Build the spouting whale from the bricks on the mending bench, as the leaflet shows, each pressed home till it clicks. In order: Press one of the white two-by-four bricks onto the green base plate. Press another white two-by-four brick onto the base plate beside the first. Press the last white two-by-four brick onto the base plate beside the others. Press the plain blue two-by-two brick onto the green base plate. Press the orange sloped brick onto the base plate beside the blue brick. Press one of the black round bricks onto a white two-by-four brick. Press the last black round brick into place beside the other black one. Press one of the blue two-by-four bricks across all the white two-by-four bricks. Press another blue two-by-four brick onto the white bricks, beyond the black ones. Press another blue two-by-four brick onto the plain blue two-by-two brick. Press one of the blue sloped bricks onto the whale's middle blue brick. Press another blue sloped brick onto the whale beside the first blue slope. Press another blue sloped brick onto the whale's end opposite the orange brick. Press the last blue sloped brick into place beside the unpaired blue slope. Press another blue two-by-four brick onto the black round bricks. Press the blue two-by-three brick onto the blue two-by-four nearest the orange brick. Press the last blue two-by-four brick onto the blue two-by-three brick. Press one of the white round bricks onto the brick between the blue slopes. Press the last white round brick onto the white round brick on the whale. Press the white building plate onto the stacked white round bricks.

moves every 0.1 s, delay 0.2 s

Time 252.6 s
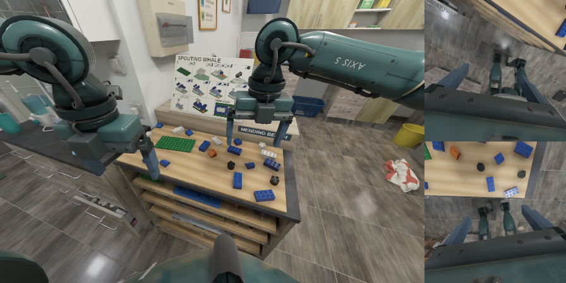C540 R527560319500600499600500494110e596521293 L457560295499600500600501493110e392490260 E504539

hold
B500501499
B502504498
B504509496
B506513493
B507518491
B509521489
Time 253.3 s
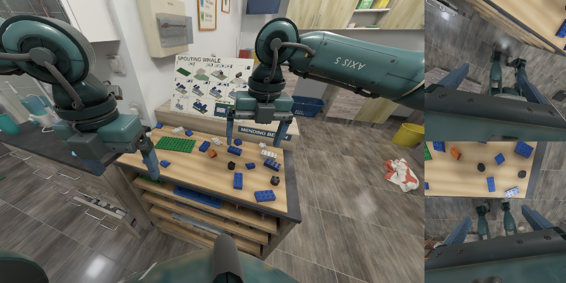C539 R527560319500600500600500494110e596521294 L457560295499600500600501493110e392490260 E504539

B511525487
B512528485
B514531484
B515534483
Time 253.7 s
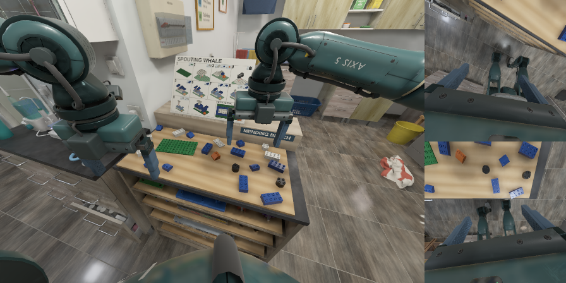C539 R527560319500600500600500494110e595521294 L457560295499600500600501493110e391490262 E504539

B516536482
B516538481
B516538480
B517539479
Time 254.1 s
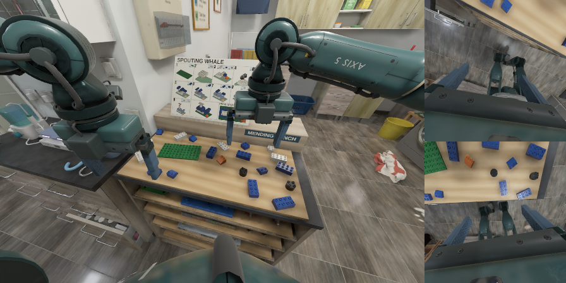C540 R527560319500600500600500494110e596521293 L457560295499600500600501493110e392490260 E504539

B517539480
B517538481
B517538480
B516536481
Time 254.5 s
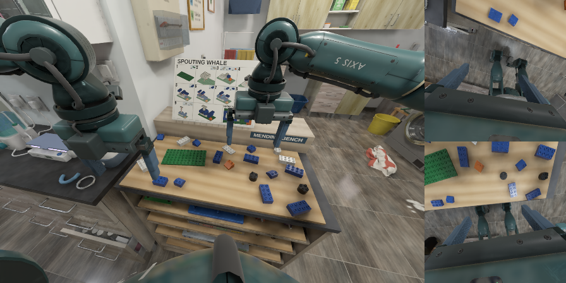C540 R527560319500600499600500494110e596521293 L457561295499600500600501493110e393490260 E504539

B515534482
B514532484
B513529485
B511526486
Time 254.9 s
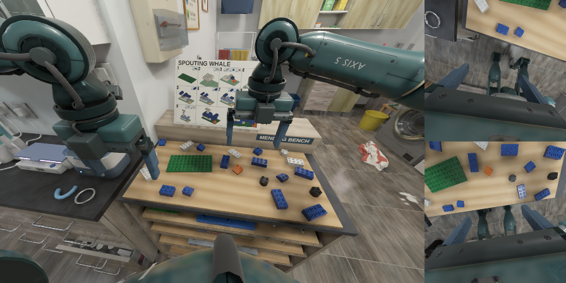C540 R527560319500600499600500494110e596521293 L457560295499600500600501493110e392490260 E504539

B510522488
B508518491
B506515493
B504511494
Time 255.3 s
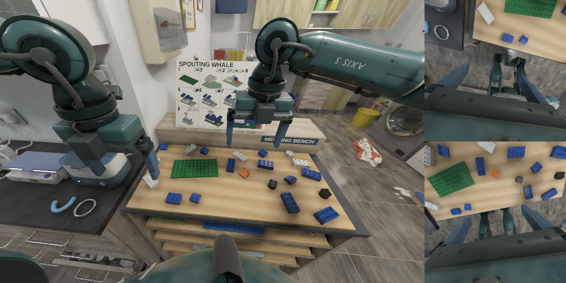C540 R527560319500600499600500494110e596521293 L457561295499600500600501493110e392490261 E504539

B503506497
hold
hold
hold
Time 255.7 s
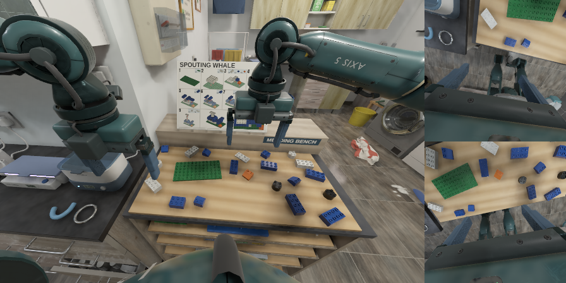C540 R527560319500600499600500494110e596521293 L457561295499600500600501493110e393490260 E504539

hold
hold
hold
hold
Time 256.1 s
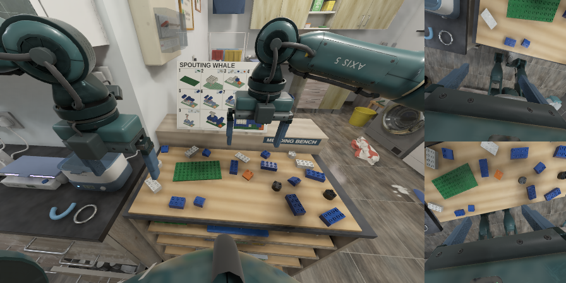C540 R527560319500600499600500494110e596521293 L457560295499600500600501493110e392490260 E504539

E495504
E479517
E460533
E451540
E460532
hold
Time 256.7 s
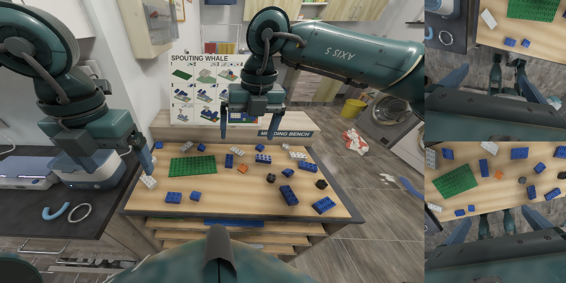C544 R518558322500600499600500503110e589519303 L451559291499600500600501502110e390488251 E499543

hold
hold
hold
hold
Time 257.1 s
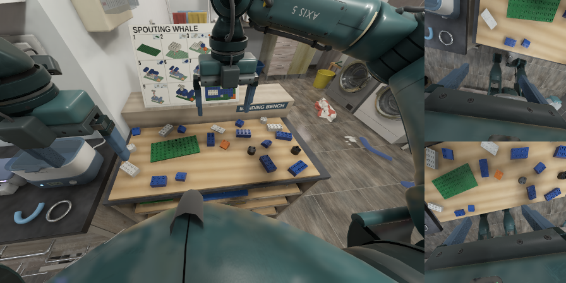C549 R508556324500600500599500514110e580517313 L444557286499600500599501513110e388486239 E493548

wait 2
L502500499499499498500
L507501496497495494500
L514503493494490488500e493507497
L521502490491485481500e490511495
L529498489488479474500e485516493
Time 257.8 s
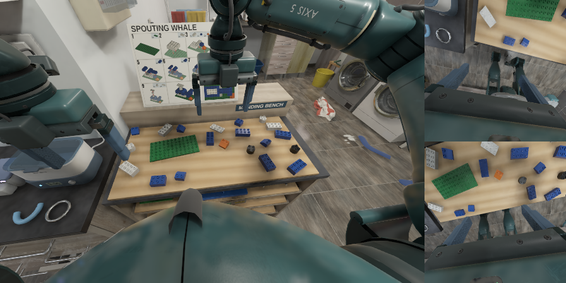C549 R508556324500600499599500514110e580517313 L446557285505600497598496518110e387488239 E493548

L534491491484474469500e483520492
L537483495480469465500e482524491
L535474503477467463500e482527490
L530467511474465462500e483529490
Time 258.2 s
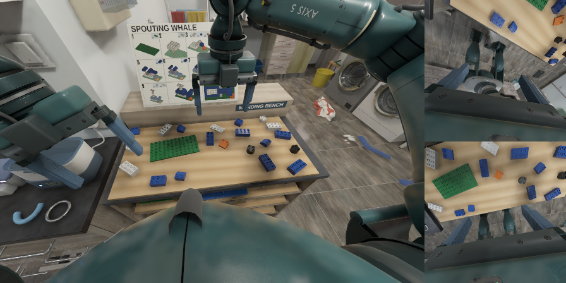C549 R508556324500600500599500514110e580517313 L459555281546588487579467552110e380496235 E493548

L521463520470464462500e483531489
L510463527469466464500e485531489
L500466532468468466500e487531490
L492473533470472469500e489528489
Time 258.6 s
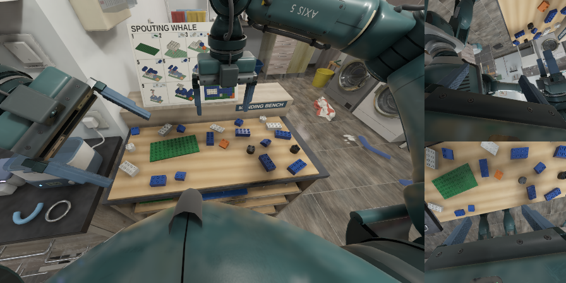C549 R508556324500600499599500514110e580517313 L470541287589546496520469593110e373508231 E493548

L487480531473477473500
L486487526478482479500
L488492520483487484500
L492496512489492490500
